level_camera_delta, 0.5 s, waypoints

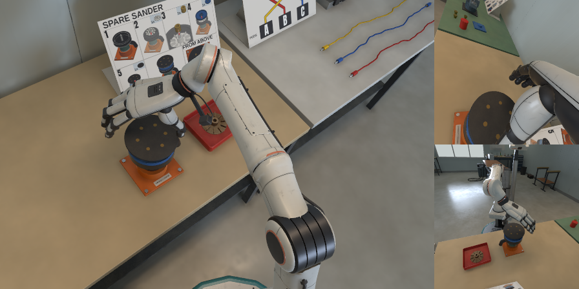R -66 866 522, -7 100 -2, -99 -7 -10, 136, tips 21 -27 168, 30 160 169, 6 162 170, -18 162 165, -39 157 139. Camera 1093, 13 86 50, 99 -15 0

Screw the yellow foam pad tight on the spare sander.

R516533503498486491500t500502501i500499500m500499500r500496503l500498501
